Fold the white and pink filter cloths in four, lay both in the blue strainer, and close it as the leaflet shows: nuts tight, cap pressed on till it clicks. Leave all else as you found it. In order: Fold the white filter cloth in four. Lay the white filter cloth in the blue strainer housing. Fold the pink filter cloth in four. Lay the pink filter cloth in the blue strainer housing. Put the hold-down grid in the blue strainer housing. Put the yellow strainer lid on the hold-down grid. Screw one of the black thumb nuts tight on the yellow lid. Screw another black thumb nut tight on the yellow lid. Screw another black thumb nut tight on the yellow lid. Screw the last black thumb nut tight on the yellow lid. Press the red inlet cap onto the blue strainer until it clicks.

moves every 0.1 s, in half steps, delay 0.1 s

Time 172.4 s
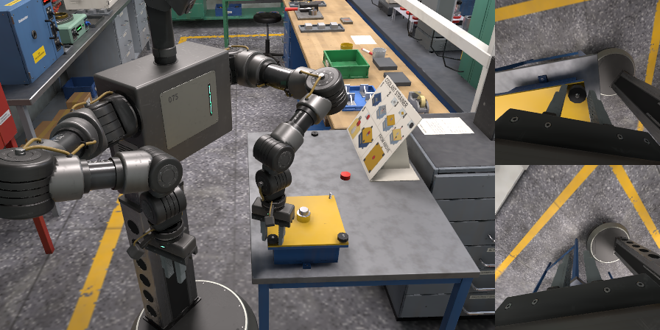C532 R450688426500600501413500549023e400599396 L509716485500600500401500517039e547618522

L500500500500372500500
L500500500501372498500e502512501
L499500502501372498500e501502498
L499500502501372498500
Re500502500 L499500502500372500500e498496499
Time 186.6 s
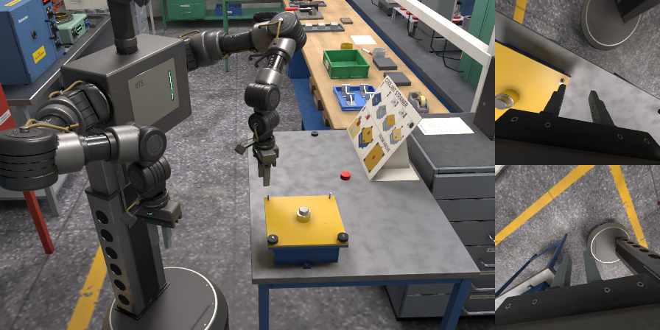C532 R437688454500600500406500533023e394600416 L508705548500600499457500590044e527597593

L548560607500392500500e544576614
L545564608501392498500e535586618
L537554617501392498500e522578629
L529538624500392500500e508556637
L521528631500392500500e495532639
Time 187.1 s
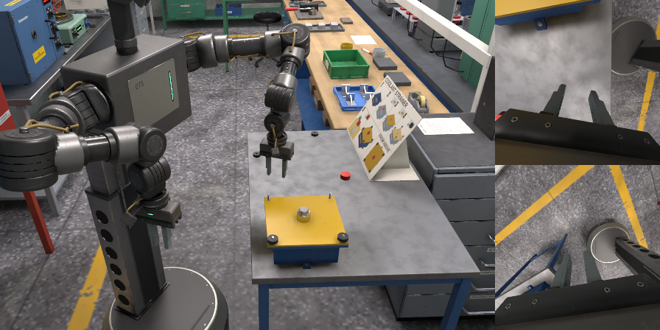C532 R437688454500600500406500533023e394600416 L518718577500600499401500517044e535615626

L510526629500394500500e482534642
L499526632500394500500
L491522630500392500500e455540649
L478512632502392501500e443528642
L465504632502392501500
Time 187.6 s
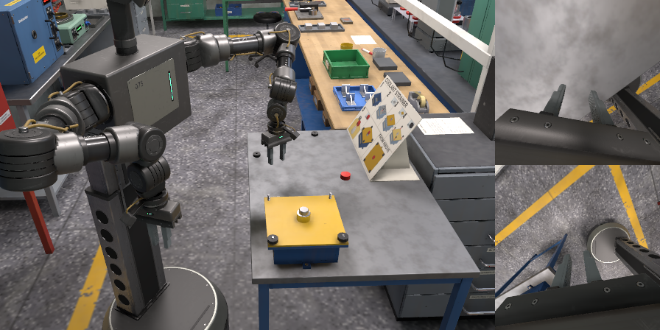C532 R437688454500600500406500533023e394600416 L518724610500600499428499430044e526623662

L453506625503392499500
L443514617501394498500
L439532601500398500500
L441544584500410500500
L451540562502430501500
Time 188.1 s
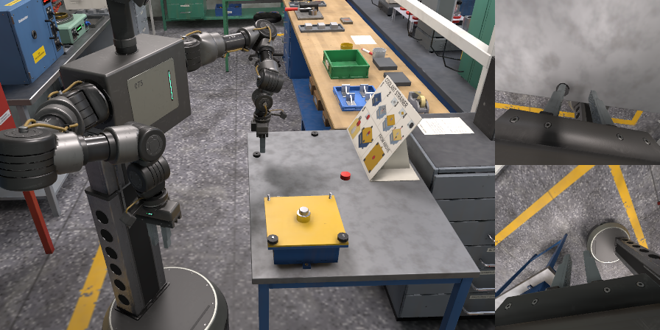C532 R437688454500600500406500533023e394600416 L504729638500600500510499400044e505628690

L465526542502452501500
L482514520500476500500
L493512505
hold
hold
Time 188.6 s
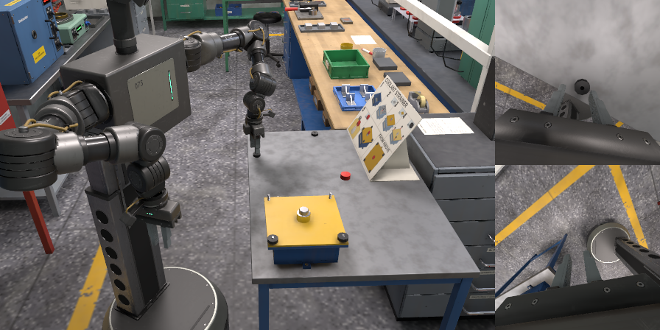C532 R437688454500600500406500533023e394600416 L499734643500600500532500405044e500629695

L502500501500500500500
hold
hold
L507506492500508500500
L511512488500514500500
L510516490500512500500
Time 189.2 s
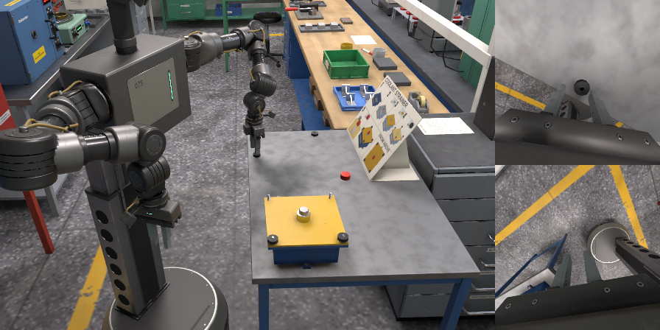C532 R437688454500600500406500533023e394600416 L500735643500600500529500404044e502630693

L505518496
L500520500
L499520502
L499512502
L500504500
